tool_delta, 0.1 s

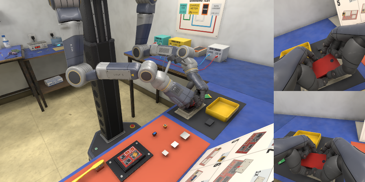R 215 394 559, 47 78 42, 67 0 -75, 23, tips 15 22 124, 15 76 125, 6 45 63, -10 43 56, -22 42 51. L 234 417 574, -27 93 -26, -67 2 74, 24, tips 16 -20 124, 15 -74 125, 6 -45 63, -10 -43 56, -22 -42 51. Base. Camera 1248, -2 51 86, 100 3 0

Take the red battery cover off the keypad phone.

R501500500500500500485t505540483i507454480m500500500r500500500l500500500 L498500506500500500485t503457482i508546479m500500500r500500500l500500500 B500500500
